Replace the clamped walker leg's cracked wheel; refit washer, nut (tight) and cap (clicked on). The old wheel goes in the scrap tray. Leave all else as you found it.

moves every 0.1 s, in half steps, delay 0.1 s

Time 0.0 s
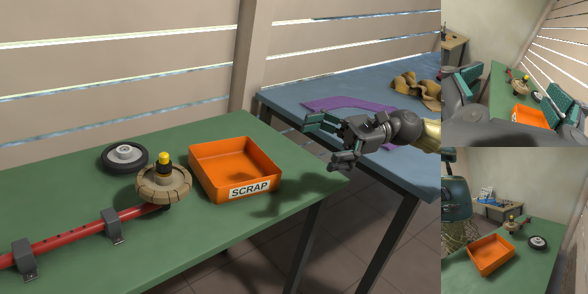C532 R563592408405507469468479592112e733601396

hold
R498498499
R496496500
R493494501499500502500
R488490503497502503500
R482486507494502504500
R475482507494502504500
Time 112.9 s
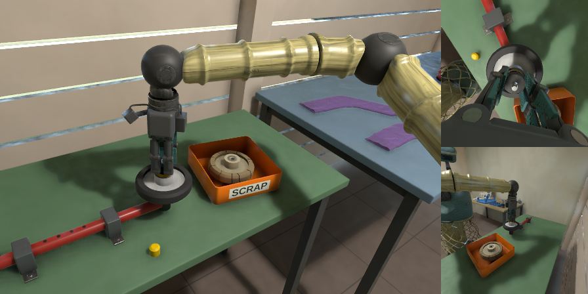C532 R479616412501600499514501599033e595551438

R496500498501604503500e502486496
R496500498502604501500
R496500498502602501500
R496500498502602501500e500482494
R496500498502602501500
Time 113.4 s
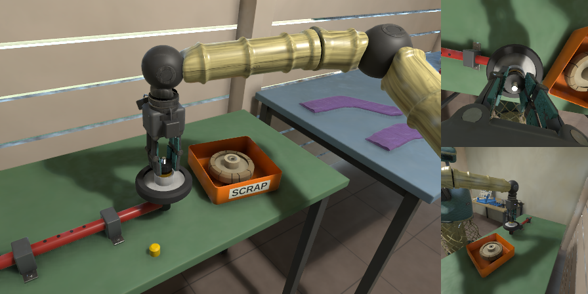C532 R479617412500600499590500544033e595546436

R498500499502604501500
R498500499502604501500e499480493
R498500499502604501500
R498500499502602501500
R498500499502602501500
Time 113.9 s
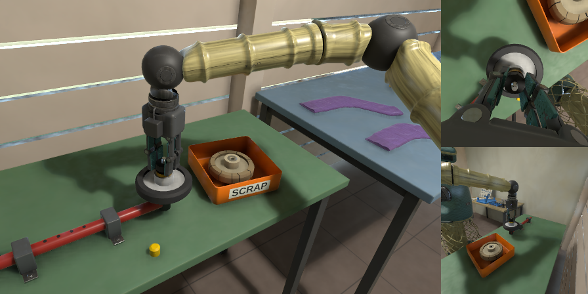C532 R479617412500600499587500451033e595541434

R499500497502590501500e497482492
R499500497502554501500
hold
hold
R499500497502496501516
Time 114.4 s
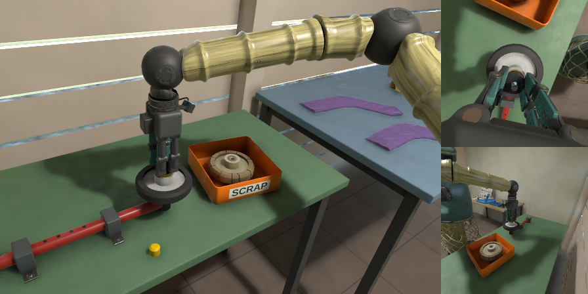C532 R479617412500600500551500414033e594538433

R499500497502484501500
R499500497502450501500
R500498500501416498500
R500500500501400498500
R500500500500398500500e502524510
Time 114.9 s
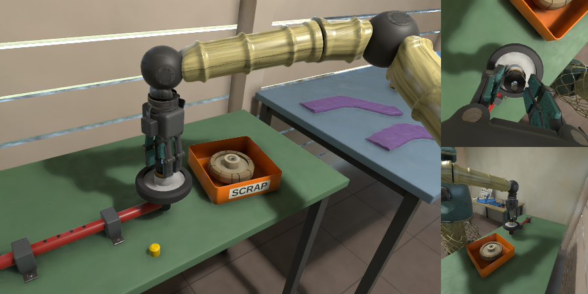C532 R479617412500600500583499444049e594539433

R500500500500398500500
R500500500500396500500
R500498500502396501500e502524510
R501498498500396500500
R501500498501396498500
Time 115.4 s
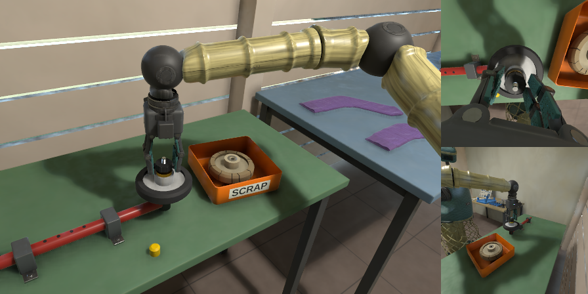C532 R479617412500600500593500537049e595545436

R498500499500398500500
R499500497500398500500
R501500498500396500500e501524507
R500500500500396500500
R500500500500398500500
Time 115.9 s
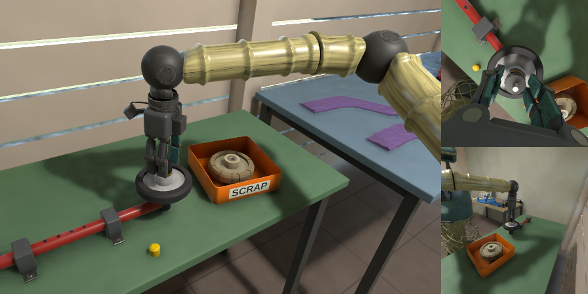C532 R479617412500600500522500598049e595550437

R500498500502398501500
R501498498503398499500
R501500498501396498500e498518504
R498500499501396498500
R500500500500396500500
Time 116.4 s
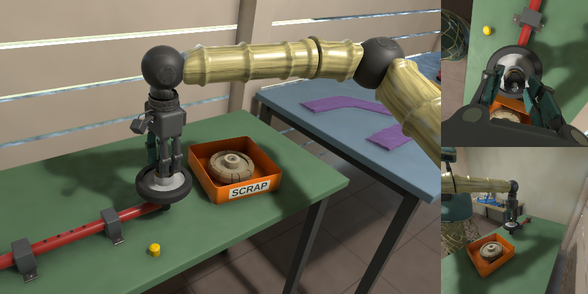C532 R479617412500600500432500574049e595554438

R501498498500396500500
R499500497500396500500e498516504
R499500497501396498500
R500502500501396498500
R500498500500398500500e498518504
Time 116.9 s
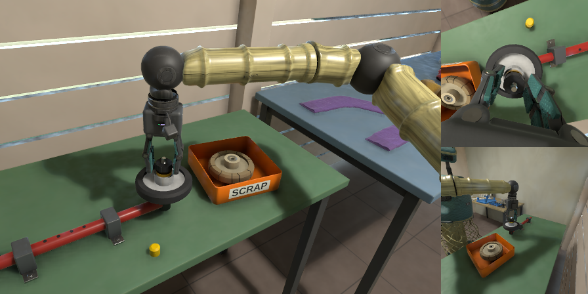C532 R479617412500600500401500486049e595558439

R501498498500398500500
R500500500500396500500
R500500500500396500500
R501500498502398501500
R499500497502398501500e499512502
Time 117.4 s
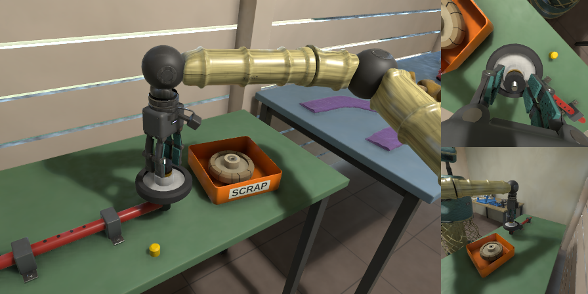C532 R479617413500600500456500410049e595561440

R498500499501408498464
R500500500501448498500
R501498498500496500500
R501498498500550500500
R501498498500588500500e498496499
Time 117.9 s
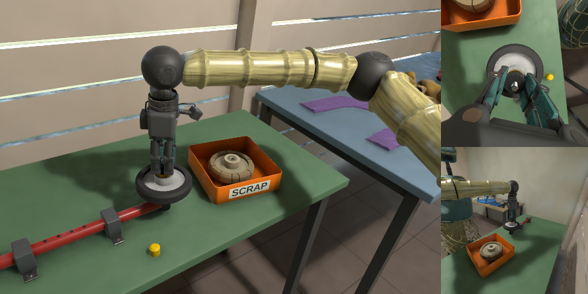C532 R479617413500600500498500400035e595563440

R499498497499602502500
R499498497499604502500
R500498496499604502500
R500498496499604502500
R500498496499604502500e501492498
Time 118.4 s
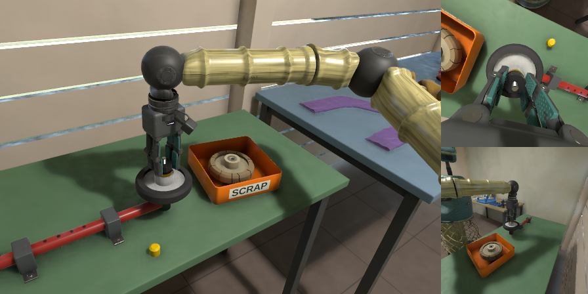C532 R479617413500600500418500443034e595560440

R500498496499602502500
R499498497499602502500
R497498497501604503500
R497498497501604503500e501490498
R497498497501604503500
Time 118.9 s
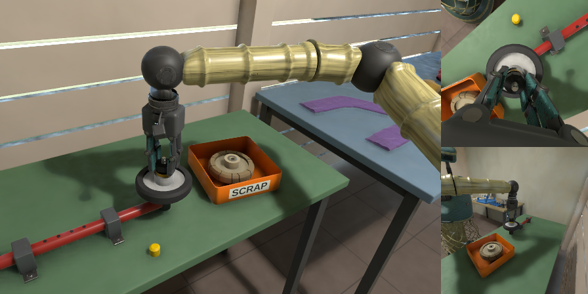C532 R479617413501600500406501535034e595556439

R497498497501604503500
R497498497501604503500
R497498497501602503500e499490497
R497498497501602503500
R496498498501604503500
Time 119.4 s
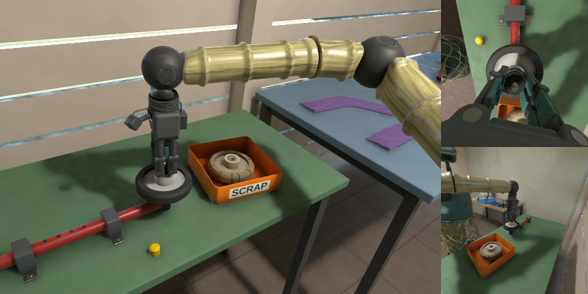C532 R479617412501600499476501597034e595553438

R496498498502604501500
R496498498502604501500
R496498498502602501500e500486496
R496498498502604501500
R498498499502604501500
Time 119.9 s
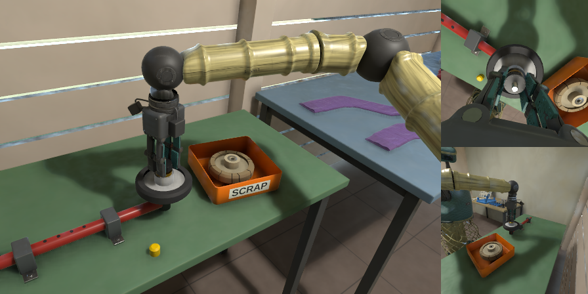C532 R479617412500600499567500575034e595549437

R498498499502602501500
R498498499502602501500e498486495
R498498499502606501500
R498498499500608500500
R497498497499610502500
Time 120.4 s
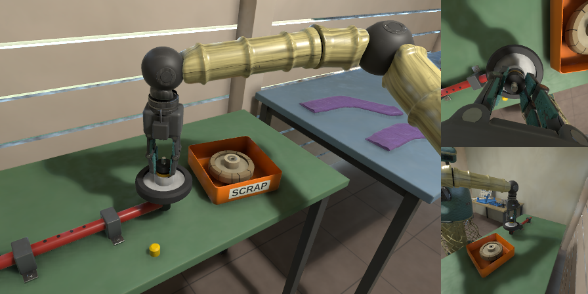C532 R479617412500600500600500491034e595544435

R497498497499616502500
R497498497499628502500e498476490
R495498491500616500500
R495498496502572501500
hold
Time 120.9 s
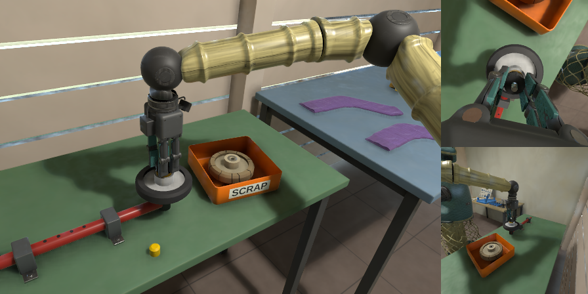C532 R479617412501600500559500419033e594539433

R499498497499520502500
hold
R497498497499518502516
hold
hold
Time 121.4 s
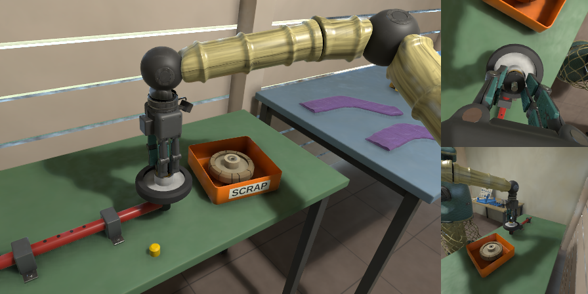C532 R479617412501600500556500417049e594538433

hold
R502496501
R500482500
R500468496502498501500
R499456487505482504500
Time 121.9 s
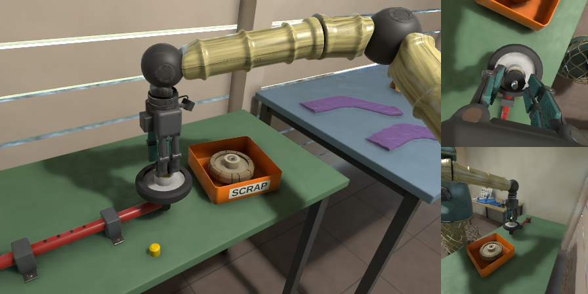C532 R479615412500600500552500414049e594537433

R499454476507464509497
R500468459511448511500
R498488443514436513500e512500503
R497506436518426514500e510508507
R497518436522418514500e510508507
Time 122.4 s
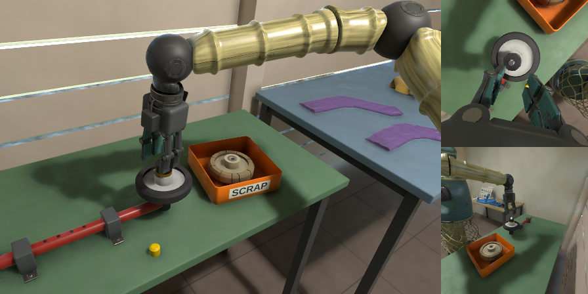C532 R478607402489599507583513445046e598534432

R497524440527416514500e507508505
R497532445529416512497
R497538451532418511500
R497544455535418510500
R499550461539420510500
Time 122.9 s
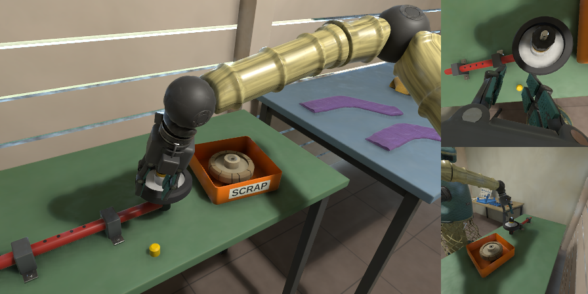C532 R477615387467593517593528524043e599536433

R498556464542422509500
R497562471544424508500e489522506
R499564476545430506497
R500560485537446505500
R499548493527464503500
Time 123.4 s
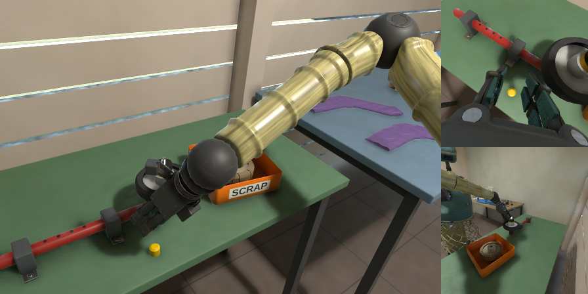C532 R477631379447582522551509586040e596540434

R499532497516478503500
R501518498508488501500
hold
hold
R498512499500500500500
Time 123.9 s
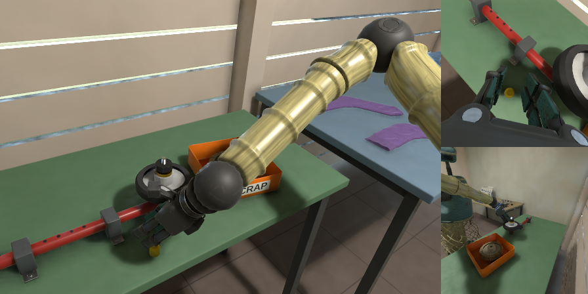C532 R477638378443579523537500593040e594543434

R498524499
R500536500
R500538500
R500532500
R498520499
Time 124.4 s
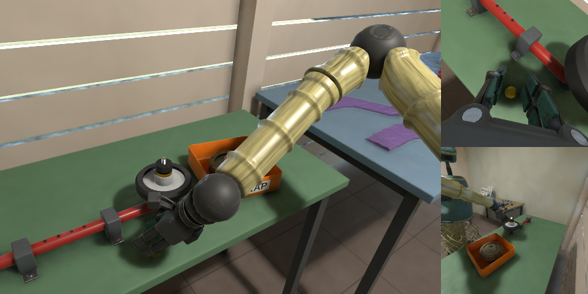C532 R477646378443579523537500593040e591547435

R501510498
hold
R500500500
R498500499500500500460
hold
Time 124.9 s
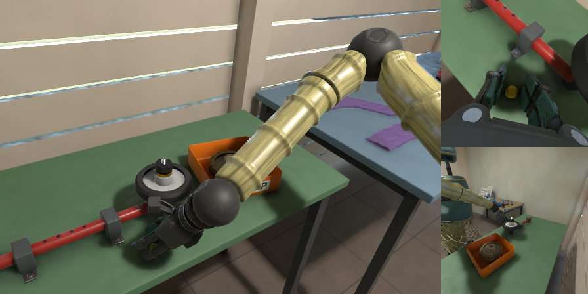C532 R477648379443579523537500593040e590548435

hold
R500498500
hold
hold
hold
R500486500
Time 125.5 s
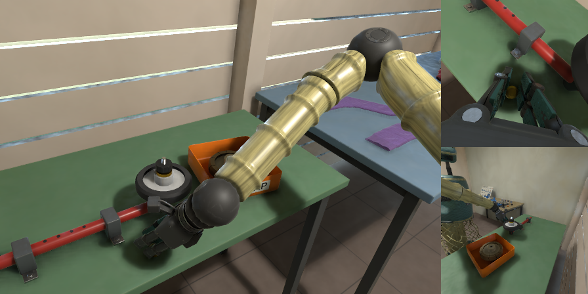C532 R477647379443579523537500593021e590548435

R500470500
R500444504500502500500
R499422513500506500500
R496408524500508500500
R493406536500508500500e538456492
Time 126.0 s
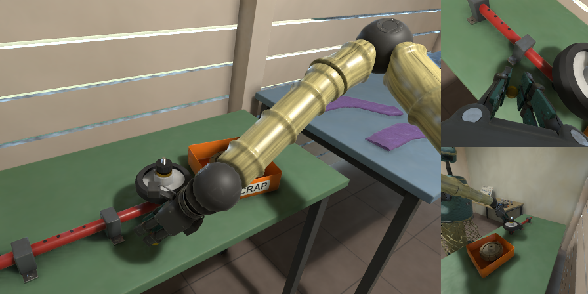C532 R477636380443578524539500592021e594542434

R492414549501510498500e540466497
R490420559501510498500
R488426569500510500500
R488432575502510501500
R487442581502510501500
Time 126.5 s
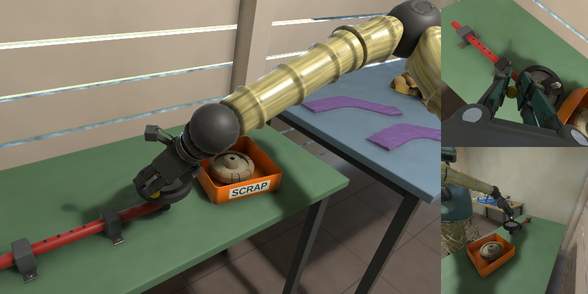C532 R474614394446579528547500588021e605532433

R487452581500510500500
R487470571500508500500
R489484556
R494498534502502501500
R497504518502502501500
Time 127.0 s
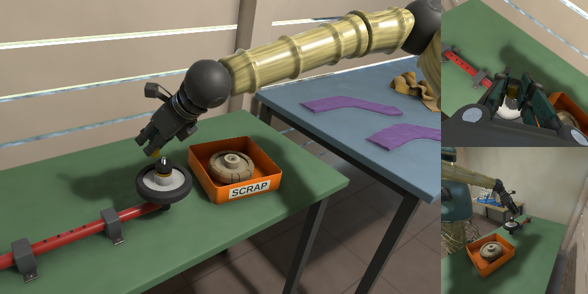C532 R471603414448579532553500585021e611531434

hold
R500502500
hold
hold
R511500494
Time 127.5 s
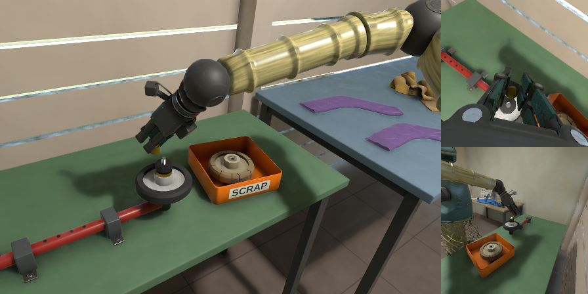C532 R471604416448579533553500584021e611532434

R523500488
R528502486
R525506487
R514512493
R503518497
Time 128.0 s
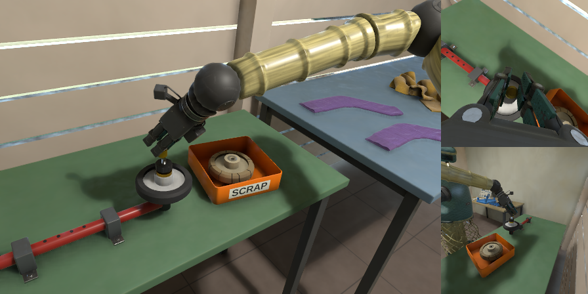C532 R476605414448578533554500584021e615532435

R500520500
R500516500
R500508500
hold
hold
